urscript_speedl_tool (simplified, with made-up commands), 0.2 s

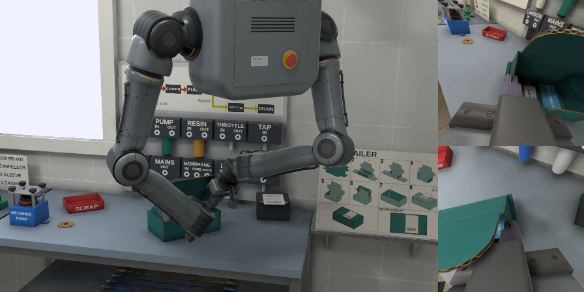R -12 631 1852, -35 73 59, 87 2 49, 2. L -177 636 1755, -50 33 80, 85 -2 53, 2. Base. Camera 731, 0 23 97, 100 -1 0

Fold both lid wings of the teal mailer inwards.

right: speedl(in_tool([-0.002, 0.000, 0.001, -0.03, 0.04, 0.02]), a=5)
right: rq_move(140)
left: speedl(in_tool([0.000, 0.000, 0.000, 0.00, 0.00, 0.00]), a=5)
left: rq_move(255)
set_base([0.000, 0.000, 0.00])
